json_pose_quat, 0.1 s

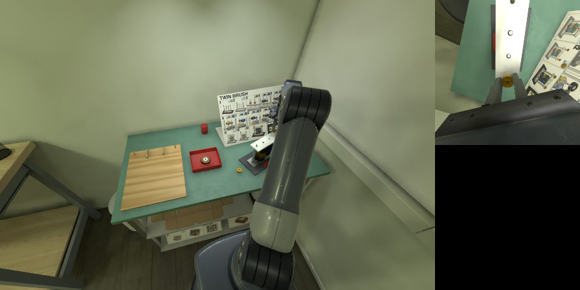R 538 -331 998, 0 0 -100, 76 65 0, 25. Base. Head -16 46. Camera 19 130 1543, 67 -19 -72, -28 -96 0
{"arm": {"position": [0.538, -0.331, 0.998], "rotation": [0.001, -0.420, -0.908, -0.002], "gripper": 0.025}, "base": [0.000, 0.000, 0.000], "head": [-0.279, 0.802]}

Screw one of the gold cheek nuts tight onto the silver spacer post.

{"arm": {"position": [0.537, -0.330, 0.994], "gripper": 0.016}, "head": [-0.282, 0.801]}
